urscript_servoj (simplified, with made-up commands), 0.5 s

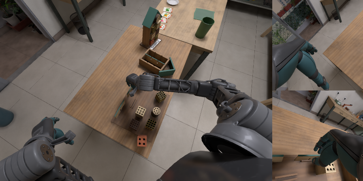R joints 2 48 -27 125 13 -75 57, 457 -260 133, 1 2 -100, 98 -20 1, 20, tips 15 29 125, 24 65 125, 6 64 125, -10 40 66. L joints 15 -3 -19 136 -11 -115 12, 439 130 318, 0 0 -100, -100 0 0, 96, tips 15 12 123, 21 -106 124, 4 -106 125, -13 -107 122. Torso joints 413. Base. Camera 203 -43 795, 29 -30 -91, -71 -70 0
right: servoj([0.0397, 0.8406, -0.4677, 2.1814, 0.2313, -1.3109, 0.9879])
right: rq_move(201)
right: set_thumb([0.015, 0.029, 0.125])
right: set_index([0.024, 0.065, 0.125])
right: set_middle([0.006, 0.064, 0.125])
right: set_ring([-0.010, 0.040, 0.066])
left: servoj([0.2572, -0.0591, -0.3350, 2.3703, -0.1966, -2.0103, 0.2070])
left: rq_move(0)
left: set_thumb([0.015, 0.012, 0.123])
left: set_index([0.021, -0.106, 0.124])
left: set_middle([0.004, -0.106, 0.125])
left: set_ring([-0.013, -0.107, 0.122])
set_torso([0.413])
set_base([0.000, 0.000, 0.0000])

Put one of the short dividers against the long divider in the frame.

right: servoj([0.1458, 0.7453, -0.6643, 2.2154, 0.2534, -1.2661, 0.7522])
right: rq_move(200)
right: set_thumb([0.016, 0.029, 0.125])
right: set_index([0.024, 0.065, 0.126])
right: set_ring([-0.010, 0.040, 0.065])
left: servoj([0.2590, -0.0598, -0.3341, 2.3705, -0.1959, -2.0122, 0.2064])
set_base([0.000, 0.000, -0.0002])
